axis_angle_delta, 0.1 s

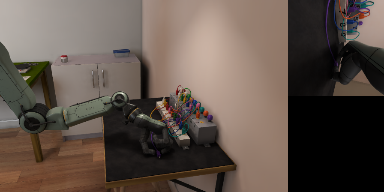R 674 -218 5, -5 -74 -67, 99 -10 4, 10, tips 22 36 128, 23 77 130, 8 53 90, -14 48 80. Base. Camera 443 -872 529, 24 90 -38, 97 -25 0

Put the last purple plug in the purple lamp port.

position: 0.0 0.0 0.0; gripper: 0.9; thumb: 0.0 0.0 0.0; index: 0.0 -0.2 0.0; middle: 0.0 0.0 0.0; ring: 0.0 0.0 0.0
base: 0.0 0.0 0.0
